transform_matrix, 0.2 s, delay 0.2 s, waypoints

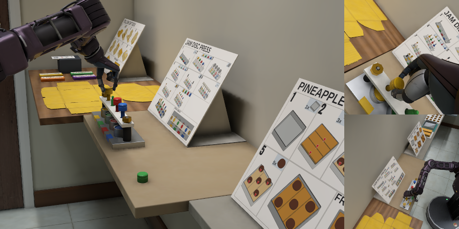R 600 32 115, 0 0 -100, 97 -26 0, 15, tips 12 21 104, 13 59 105, 5 38 52, -9 36 47, -18 35 43. Base. Camera -423 -1148 463, 72 63 -27, 66 -75 1
matrix: 0.260 0.966 -0.002 0.600 0.966 -0.260 -0.003 0.032 -0.003 -0.001 -1.000 0.115; gripper: 0.015; thumb: 0.012 0.021 0.104; index: 0.013 0.059 0.105; middle: 0.005 0.038 0.052; ring: -0.009 0.036 0.047; little: -0.018 0.035 0.043
base: 0.000 0.000 0.000

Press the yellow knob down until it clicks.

matrix: 0.258 0.966 0.001 0.589 0.966 -0.258 -0.004 0.035 -0.003 0.002 -1.000 0.133; gripper: 0.027; thumb: 0.012 0.012 0.104; index: 0.013 0.066 0.105; middle: 0.005 0.037 0.061; ring: -0.009 0.034 0.052; little: -0.018 0.033 0.048
